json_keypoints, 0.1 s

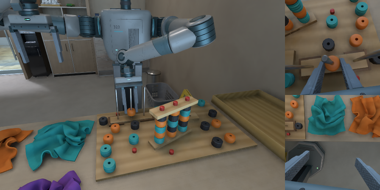R 434 -358 312, 0 0 -100, 0 -100 0, 128. L 483 2 66, 40 6 -91, 13 -99 0, 42. Base. Camera 1102 -14 495, -87 10 -48, 11 99 2
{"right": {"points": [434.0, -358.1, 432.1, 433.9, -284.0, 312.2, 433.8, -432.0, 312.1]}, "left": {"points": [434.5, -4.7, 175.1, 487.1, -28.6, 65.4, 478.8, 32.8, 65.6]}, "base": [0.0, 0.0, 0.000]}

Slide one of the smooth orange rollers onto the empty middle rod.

{"right": {"points": [433.9, -357.6, 432.3, 433.8, -283.7, 312.2, 433.8, -431.7, 312.3]}, "left": {"points": [434.6, -4.2, 156.4, 486.3, -23.6, 46.7, 479.5, 27.9, 46.7]}, "base": [0.1, -0.1, 0.000]}
